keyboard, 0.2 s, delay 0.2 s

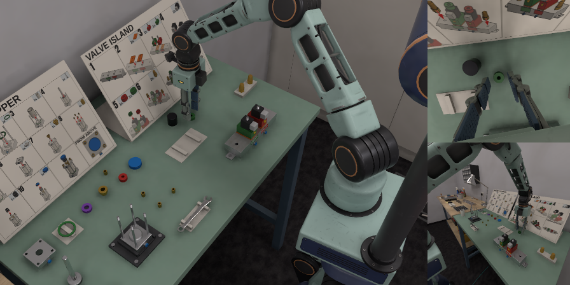R -69 1074 1091, 0 100 0, 47 0 88, 41. Base. Camera 1115, 0 75 66, 100 0 0

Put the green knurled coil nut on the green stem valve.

> d1 f3
